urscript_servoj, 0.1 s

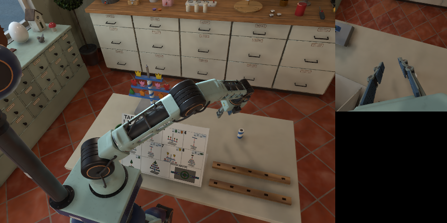R joints 58 59 25 69 2 51 -79, 569 -376 152, 33 22 -92, 54 -84 -1, 50. Torso joints 371. Base. Camera -293 -397 1065, 64 25 -72, 29 -95 -8
servoj([1.0168, 1.0216, 0.4450, 1.1989, 0.0305, 0.8847, -1.3779])
rq_move(162)
set_torso([0.371])
set_base([0.000, 0.000, 0.0000])

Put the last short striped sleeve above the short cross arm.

servoj([1.0960, 1.1088, 0.4604, 1.1335, 0.0739, 0.8419, -1.4135])
